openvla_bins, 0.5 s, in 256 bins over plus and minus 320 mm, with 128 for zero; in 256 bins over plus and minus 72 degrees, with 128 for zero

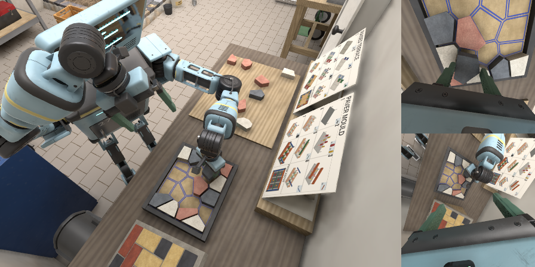R -124 -42 550, 38 48 79, 90 -40 -18, 110. L 37 142 899, 1 56 83, -64 -63 44, 57. Base. Camera 927, -1 -56 -83

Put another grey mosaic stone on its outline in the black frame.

128 128 128 128 128 128 255 128 136 139 128 128 128 109 128 128 128
